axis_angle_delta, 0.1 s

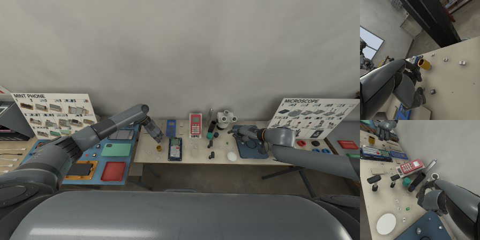R 417 -327 133, -1 1 -100, 83 56 0, 0, tips 36 77 94, 30 110 121, 6 40 65, -13 37 60. L 469 155 42, 12 -17 -98, 71 70 -3, 5, tips 17 -31 108, 25 -61 109, 6 -43 75, -13 -40 66. Base. Camera 122 1 757, 56 1 -83, 2 -100 0

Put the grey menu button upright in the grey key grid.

right position: 0.0 0.0 0.0; thumb: 0.0 0.1 0.0; index: 0.0 0.0 0.0; middle: 0.0 0.0 0.0; ring: 0.0 -0.1 0.0
left position: 0.5 1.1 -1.4; rotation: -0.10 -0.10 -0.99 5.0; thumb: 0.0 0.0 0.0; index: 0.0 0.0 0.0; middle: 0.0 0.0 0.0; ring: 0.0 0.0 0.0
base: 0.0 0.0 0.0
